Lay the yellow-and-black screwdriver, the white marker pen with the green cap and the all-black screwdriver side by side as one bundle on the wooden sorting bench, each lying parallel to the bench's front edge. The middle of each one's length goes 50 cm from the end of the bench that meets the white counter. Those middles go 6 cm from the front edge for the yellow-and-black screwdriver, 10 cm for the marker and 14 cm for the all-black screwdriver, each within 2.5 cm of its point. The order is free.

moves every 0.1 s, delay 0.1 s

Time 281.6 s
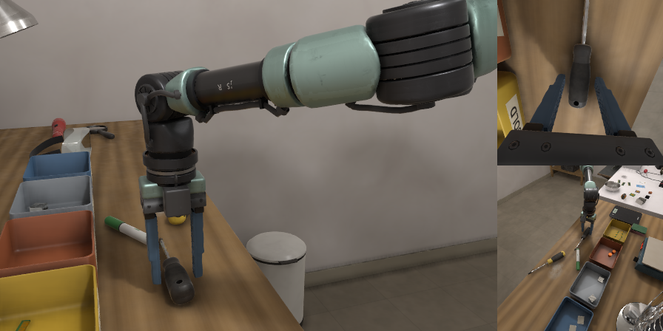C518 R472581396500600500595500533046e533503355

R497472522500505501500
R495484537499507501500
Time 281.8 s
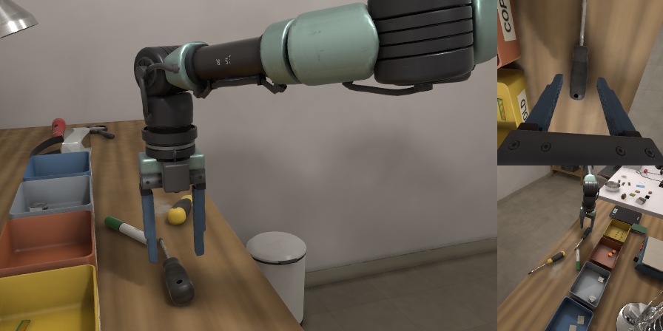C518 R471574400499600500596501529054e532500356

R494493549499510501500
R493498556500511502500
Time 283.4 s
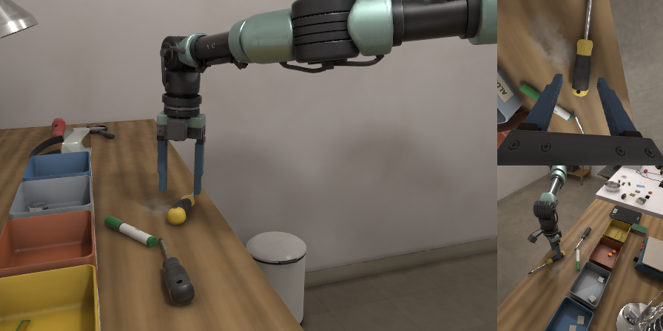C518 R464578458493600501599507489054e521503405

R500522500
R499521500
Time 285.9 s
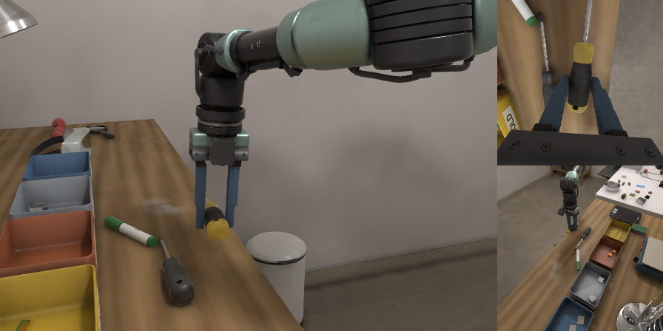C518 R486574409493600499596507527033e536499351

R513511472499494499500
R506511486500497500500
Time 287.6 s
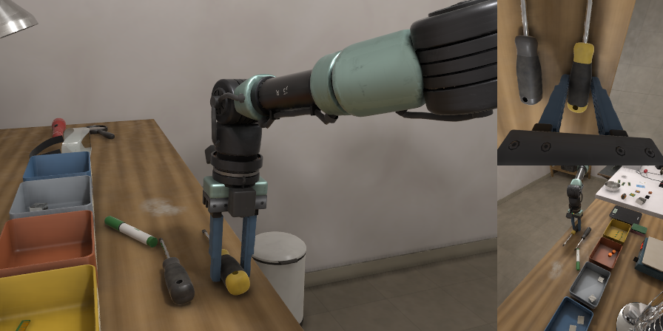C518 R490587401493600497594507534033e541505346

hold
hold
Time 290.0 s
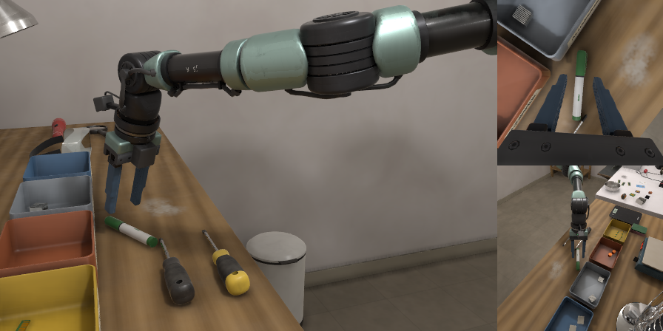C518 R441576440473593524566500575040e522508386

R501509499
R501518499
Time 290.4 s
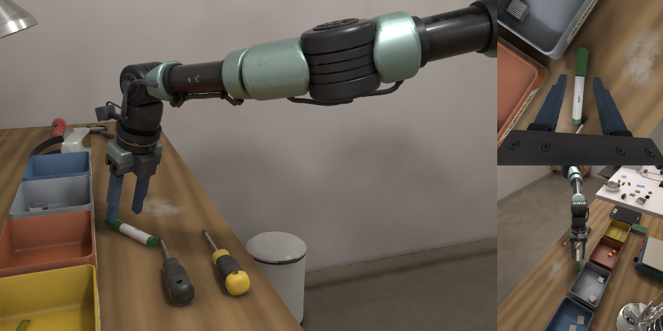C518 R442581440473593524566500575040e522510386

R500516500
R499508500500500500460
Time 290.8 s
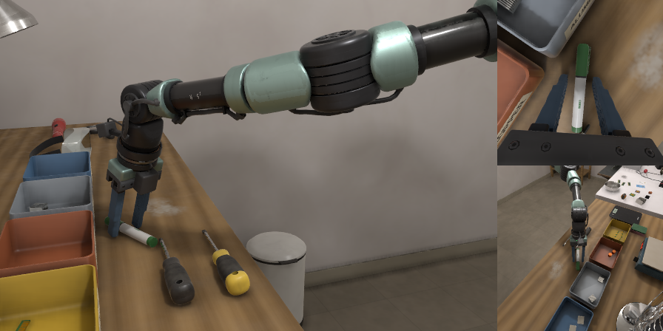C518 R442588440473593524566500575023e523513388

hold
R500500500
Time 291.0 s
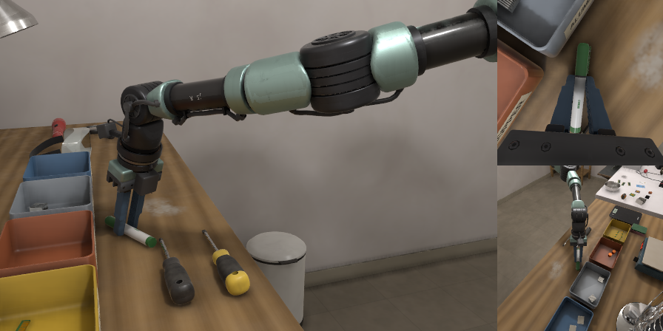C518 R442588440473593524566500575015e523513388

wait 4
R500493500
R501485500
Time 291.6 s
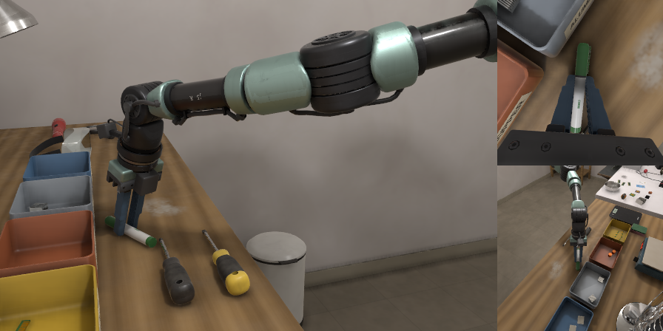C518 R442587440473593524566500575015e523512388

R503473497500501500500
R508466493500504500500
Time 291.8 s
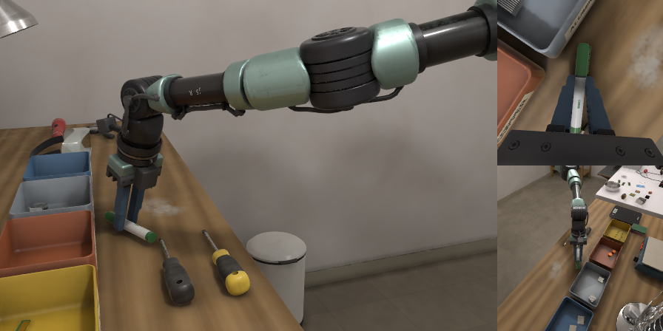C518 R442583440473593523566500575015e523510385

R521474484500510499500
R535488474500515499500
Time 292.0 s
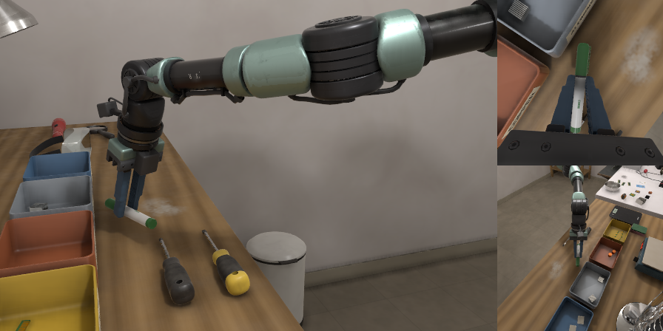C518 R444575438474593525570501572015e524507377

R544497467501520500500
R548501464500522499500e529511447
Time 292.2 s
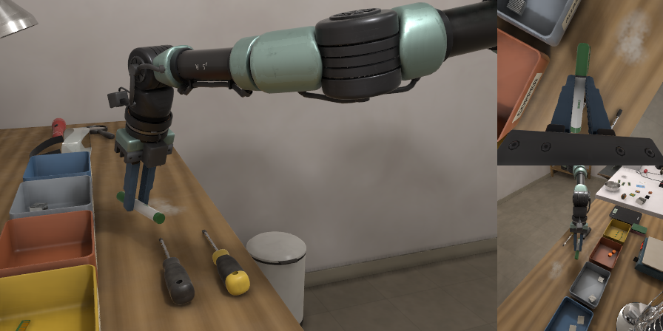C518 R453573431477593528578501562015e529508364

R546505465500521499500e529511456
R541509469500519499500
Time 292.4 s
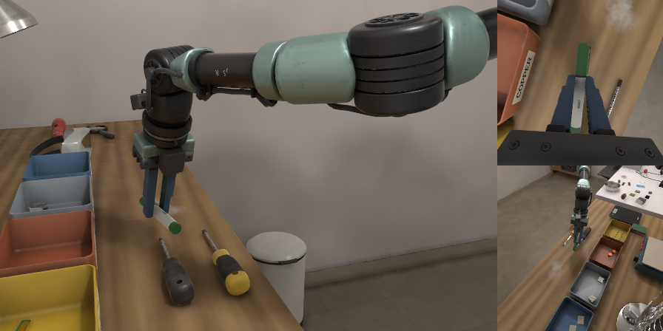C518 R464574423482593531587501549015e536510354

R529512480500514499500
R515512489500508499500
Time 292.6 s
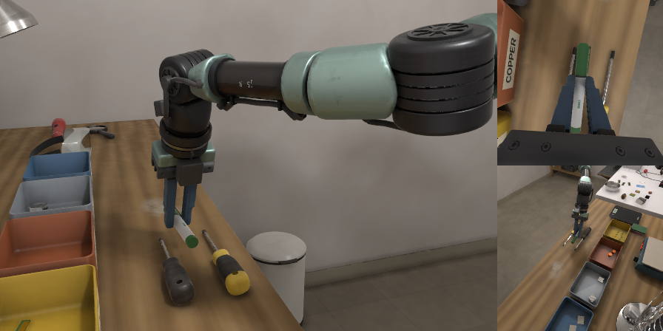C518 R472576417486593533593501537015e540512348

R506508496
hold
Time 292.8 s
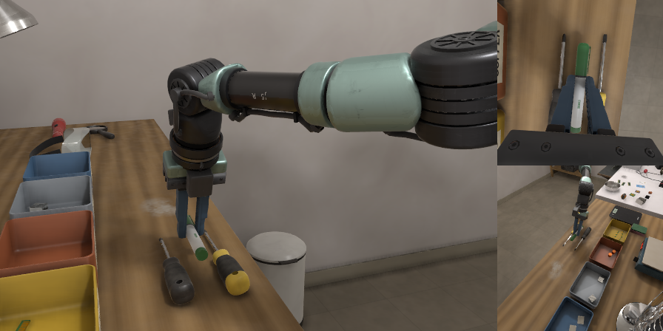C518 R474578415488593534595500533015e542513348

hold
hold
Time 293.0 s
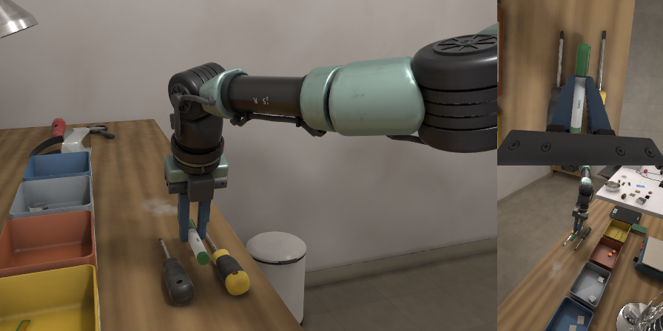C518 R475579415488593534595500533015e541513348

R499507500500499500500
R499514500500498500500
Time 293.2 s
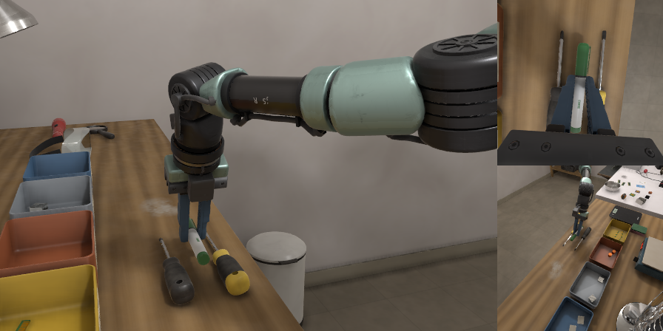C518 R474580415488593534594500533015e541513348

R500517500
R500516500
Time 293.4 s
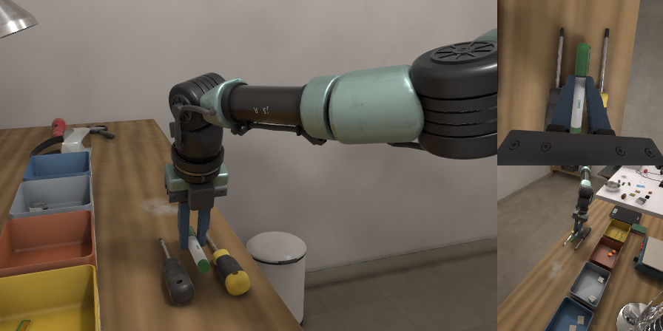C518 R474584415488593534594500534015e542515348

R500512500
R500508500
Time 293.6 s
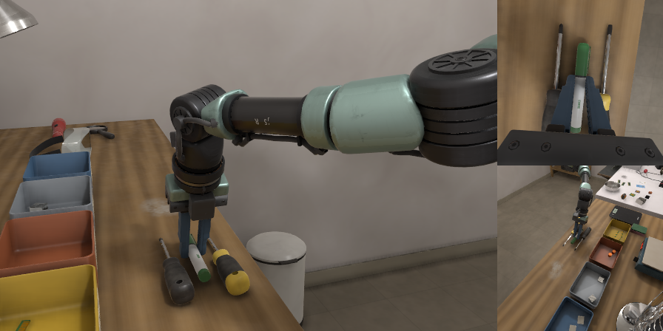C518 R474587415488593534594500534015e542517349

hold
hold
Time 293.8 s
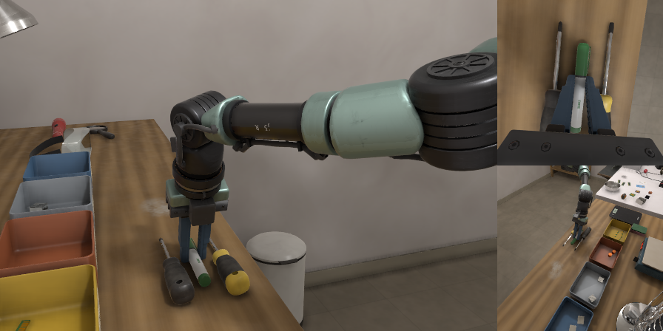C518 R474588415488593534594500534015e542517349

hold
R500500499500500500510
hold
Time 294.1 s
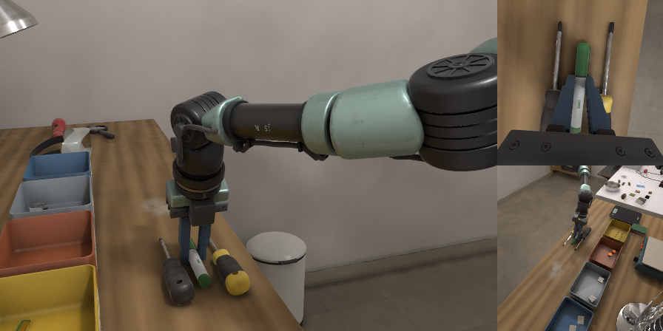C518 R474588415488593534594500534015e542517349

R500500500
hold
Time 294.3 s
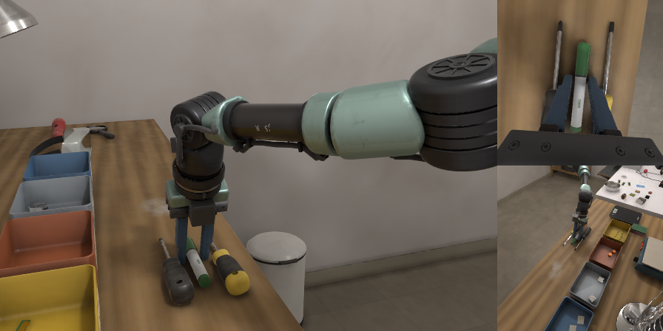C518 R474588415488593534594500534025e542517349

R500498500
R500493500
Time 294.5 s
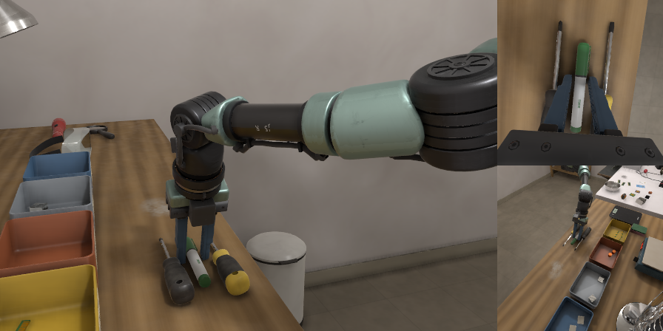C518 R474588415488593534594500534025e542517349

R500484500
R500472500
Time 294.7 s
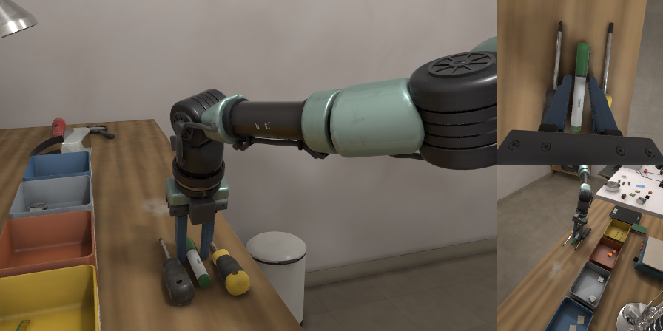C518 R474585415488593534594500534025e542515348

R504463501500500500540
R510458503500500500540
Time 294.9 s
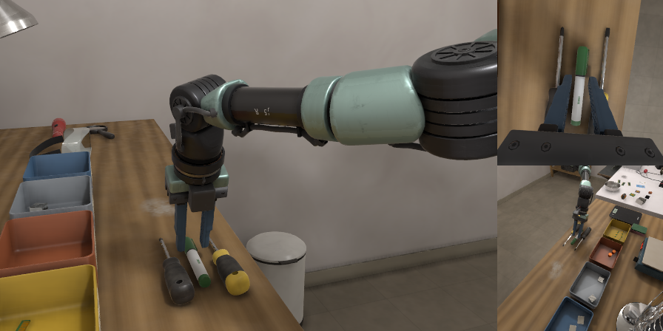C518 R475578415487593534594500534027e542511347

R516459506500500500540
R522461508500500499532
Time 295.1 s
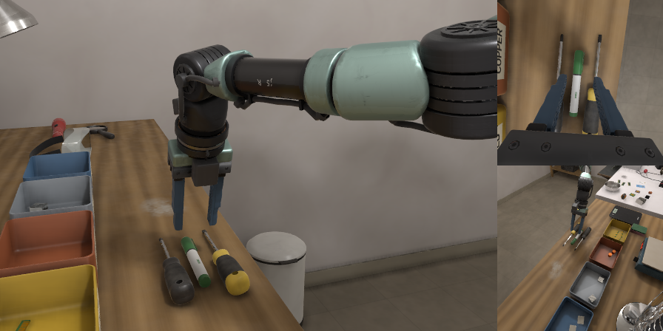C518 R477568416487593534594501534055e543506344

R520468507
R514480504
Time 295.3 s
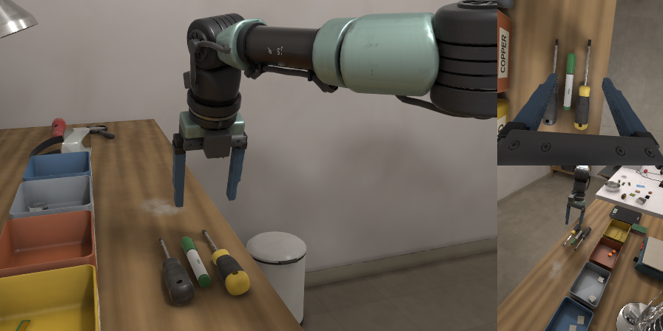C518 R481562417488593534594500534077e543504343

R507491502500500500500
R502497501
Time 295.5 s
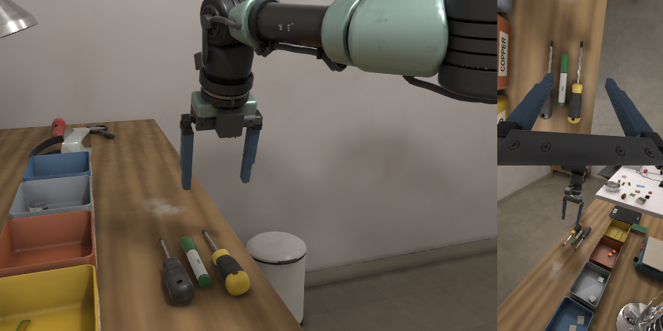C518 R485557419488593533594500534080e544501342

hold
hold
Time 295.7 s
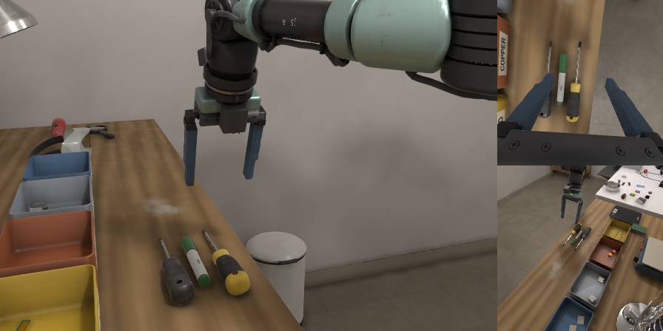C518 R485556419487593533594500535080e544501342

hold
hold
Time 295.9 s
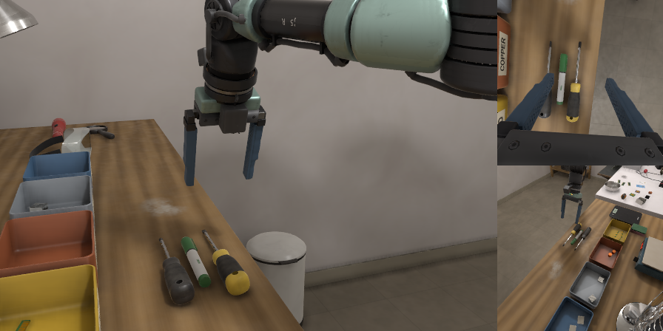C518 R485556419488593533594500535080e544501342

hold
hold
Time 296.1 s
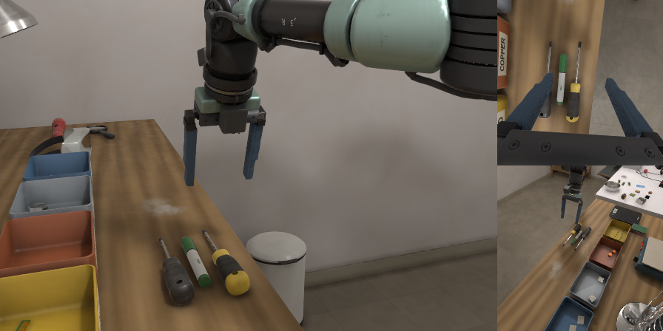C518 R485556419488593533594500534080e544501342

hold
hold
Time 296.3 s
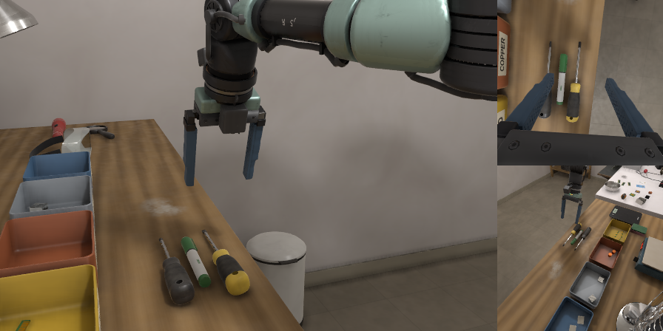C518 R485556419488593533594500534080e544501342

hold
hold
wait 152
done
